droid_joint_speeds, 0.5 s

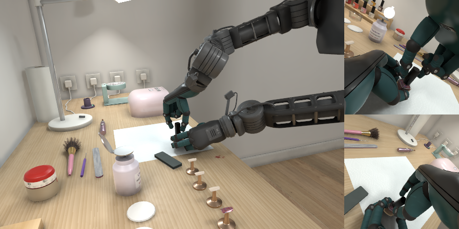R joints 67 35 -75 80 38 -105 115, 622 -287 807, 1 0 -100, 24 -97 1, 15, tips 15 25 124, 15 68 126, 6 43 74, -10 40 66. L joints 49 -12 -75 46 -15 -21 139, 618 -283 763, 18 -87 -45, -98 -20 0, 21, tips 14 -30 124, 25 -66 125, 6 -66 125, -10 -43 55. Torso joints 334. Base. Camera 1034 249 1067, -56 -76 -31, -79 61 -5

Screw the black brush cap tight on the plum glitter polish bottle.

[-0.03, 0.59, -0.09, 0.52, 0.11, 1.25, -1.52, 0.84, 0.000, 0.000, 0.000, 0.000, 0.000, 0.000, 0.000, 0.000, 0.000, 0.000, 0.000, 0.000, 0.00, 0.00, 0.00, -0.01, 0.00, 0.01, 0.00, 0.93, 0.000, 0.000, 0.000, 0.000, 0.000, 0.000, 0.000, 0.000, 0.000, 0.000, 0.000, 0.000, 0.002, 0.000, 0.000, 0.000]
